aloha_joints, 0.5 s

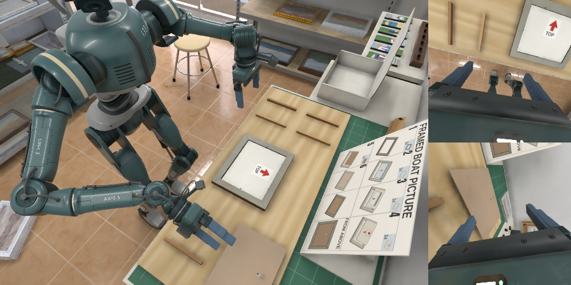R joints 46 56 -58 102 7 -43 -22, 628 -299 104, 93 1 -37, 37 0 93, 110. L joints 70 35 -52 109 73 -116 63, 457 165 181, 15 1 -99, 2 -100 -1, 110. Torso joints 406. Base. Camera 741 -495 792, -35 53 -78, 85 53 -2
[1.224, 0.619, -0.916, 1.900, 1.271, -2.020, 1.096, 1.00, 0.802, 0.977, -1.018, 1.777, 0.118, -0.751, -0.383, 1.00, 0.406, 0.000, 0.000, 0.000]

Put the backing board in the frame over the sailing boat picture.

[1.224, 0.619, -0.916, 1.900, 1.270, -2.020, 1.096, 1.00, 0.577, 0.899, -0.893, 1.720, -0.363, -0.646, -0.114, 1.00, 0.406, 0.000, 0.000, 0.000]
